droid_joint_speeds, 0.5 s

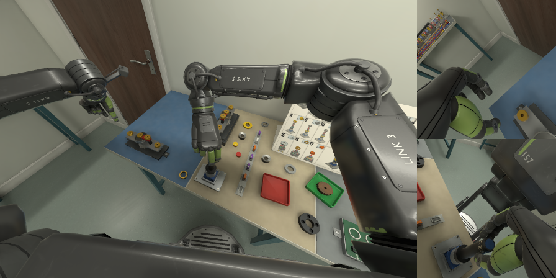R joints 102 3 -100 82 -44 101 63, 341 24 175, -1 0 -100, -96 -27 1, 25, tips 15 26 125, 23 66 125, 7 66 125, -10 43 56, -22 42 51. L joints 118 68 -119 106 -118 89 -83, 482 439 174, 0 0 -100, -51 -86 0, 41, tips 15 -19 124, 24 -74 125, 6 -75 125, -10 -40 66, -22 -39 60. Torso joints 431. Base. Head 6 50. Camera 100 10 545, 63 6 -77, 10 -99 0

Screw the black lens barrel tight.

[0.09, -0.29, 0.01, 0.17, -0.56, 0.45, -1.32, 0.64, 0.000, -0.001, 0.001, 0.001, 0.004, 0.000, 0.000, 0.003, 0.000, 0.000, -0.002, 0.014, 0.001, -0.003, 0.008, 0.00, 0.00, 0.00, 0.00, 0.00, 0.01, 0.00, 0.58, 0.000, 0.000, 0.000, 0.000, 0.000, 0.000, 0.000, 0.000, 0.000, 0.000, 0.000, 0.000, 0.000, 0.000, 0.000, -0.001, 0.000, 0.000, 0.000, 0.00, 0.00]
